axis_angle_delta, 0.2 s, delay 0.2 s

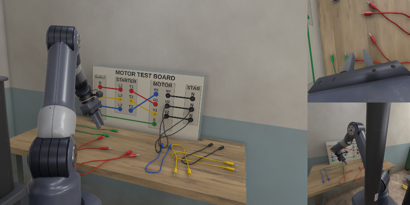R 515 121 98, 14 -42 -89, -99 -15 -8, 28. Base. Camera -459 -458 503, 92 30 -25, 32 -94 5

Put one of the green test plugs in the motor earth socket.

position: 9.2 2.2 -0.7; rotation: -0.40 -0.48 -0.78 5.0
base: 0.0 0.0 0.0
